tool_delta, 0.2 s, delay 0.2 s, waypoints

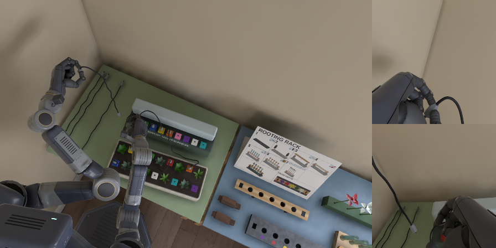R -167 1212 454, -64 67 38, 51 0 86, 18, tips 17 24 107, 17 70 108, 7 44 74, -10 40 66, -21 39 60. L -295 895 538, 66 44 61, 48 38 -79, 0, tips 18 -36 105, 19 -58 107, 6 -45 63, -10 -43 56, -22 -42 51. Base. Camera 1477, 8 93 36, 100 -8 0

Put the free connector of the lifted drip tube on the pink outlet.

R486521547500500501501t500500500i499500500m500500500r500500499l500500500 L500499500499499499499t501486493i503515490m500500500r500500500l501501500 B500500500
